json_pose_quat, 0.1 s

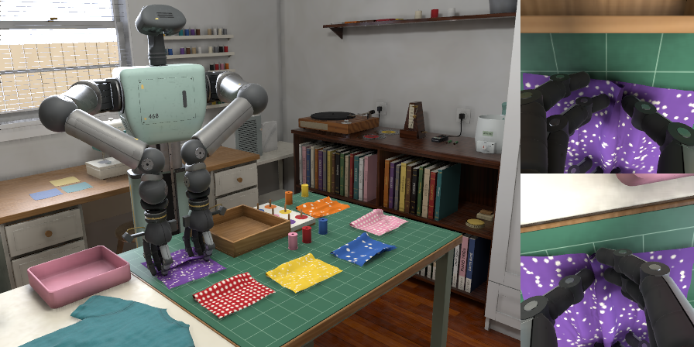R 545 -180 17, -1 0 -100, -98 -18 1, 9, tips 0 -23 143, 23 -2 145, 0 4 145, -23 22 146. L 519 -46 17, -1 -1 -100, 98 18 -1, 12, tips 0 25 144, 23 -26 146, 0 -5 145, -23 -24 146. Base. Camera 1768 -462 624, -86 43 -27, 45 89 -4
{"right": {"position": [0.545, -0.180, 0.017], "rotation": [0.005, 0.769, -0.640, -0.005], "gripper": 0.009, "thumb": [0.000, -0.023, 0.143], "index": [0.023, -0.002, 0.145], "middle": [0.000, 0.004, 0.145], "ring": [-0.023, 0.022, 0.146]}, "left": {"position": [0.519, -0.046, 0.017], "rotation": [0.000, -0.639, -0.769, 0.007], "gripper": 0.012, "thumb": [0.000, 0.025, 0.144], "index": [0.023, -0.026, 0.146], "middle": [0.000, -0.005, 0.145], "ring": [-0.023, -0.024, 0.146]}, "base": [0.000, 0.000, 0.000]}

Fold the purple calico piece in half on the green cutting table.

{"right": {"position": [0.545, -0.180, 0.016], "rotation": [0.007, 0.769, -0.640, -0.005], "gripper": 0.003, "thumb": [0.000, -0.019, 0.143], "index": [0.023, -0.003, 0.145], "middle": [0.000, 0.002, 0.145], "ring": [-0.023, 0.020, 0.146]}, "left": {"position": [0.520, -0.046, 0.016], "gripper": 0.004, "thumb": [0.000, 0.020, 0.142], "index": [0.023, -0.020, 0.146], "middle": [0.000, -0.002, 0.145], "ring": [-0.023, -0.021, 0.146]}}
